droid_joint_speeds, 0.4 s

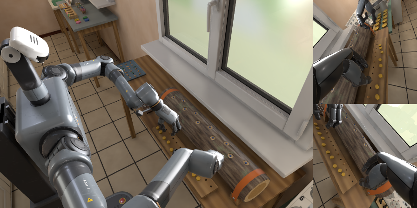R joints 35 103 -53 125 85 -32 9, 512 -326 1022, -1 -1 -100, 86 51 -2, 23, tips 17 28 124, 25 67 125, 6 67 124, -13 40 67. L joints 60 44 -72 122 45 -62 44, 477 -67 1013, -1 2 -100, -64 77 2, 27, tips 17 -23 124, 25 -66 125, 6 -67 125, -13 -41 67. Torso joints 739. Base. Camera 197 -682 1802, 26 69 -67, 90 -43 -10

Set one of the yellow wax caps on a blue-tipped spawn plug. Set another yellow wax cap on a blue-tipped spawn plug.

[-0.17, -0.29, -0.29, 0.06, -1.27, 0.15, 1.04, 0.77, 0.000, 0.000, 0.000, 0.000, 0.000, 0.000, 0.000, 0.000, 0.000, 0.000, 0.001, 0.000, -0.19, -0.11, -0.21, -0.19, -0.33, 0.27, -0.05, 0.76, 0.000, -0.014, 0.001, 0.001, 0.002, -0.002, 0.000, 0.003, -0.001, 0.000, 0.000, 0.000, 0.003, 0.000, 0.000, 0.000]
